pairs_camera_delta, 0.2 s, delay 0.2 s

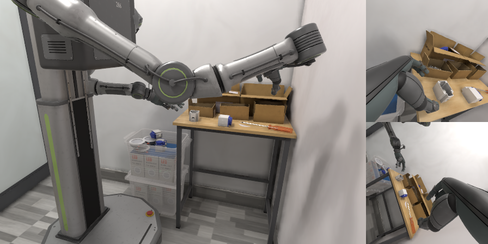R 292 -131 773, 26 57 78, -38 -68 63, 38, tips 17 17 148, 18 95 149, 8 51 88, -12 48 79, -25 46 71. L -26 -89 1288, 81 59 -5, -27 29 -92, 88, tips 18 -2 148, 28 -108 149, 7 -109 149, -12 -48 77, -25 -47 70. Camera 1136, 2 -95 -31

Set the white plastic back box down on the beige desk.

R: position x=+0 y=+0 z=+0 thumb thumb_x=+0 thumb_y=+0 thumb_z=+0 index index_x=+0 index_y=+0 index_z=+0 middle middle_x=+0 middle_y=+0 middle_z=+0 ring ring_x=+0 ring_y=+0 ring_z=+0 little little_x=+0 little_y=+0 little_z=+0 | L: position x=-37 y=-14 z=+6 rotation rx=-0.9 ry=+0.9 rz=-2.9 grip=+1 thumb thumb_x=+0 thumb_y=+0 thumb_z=+0 index index_x=+0 index_y=-1 index_z=+0 middle middle_x=+0 middle_y=+0 middle_z=+0 ring ring_x=+0 ring_y=+0 ring_z=+1 little little_x=+1 little_y=+0 little_z=+0
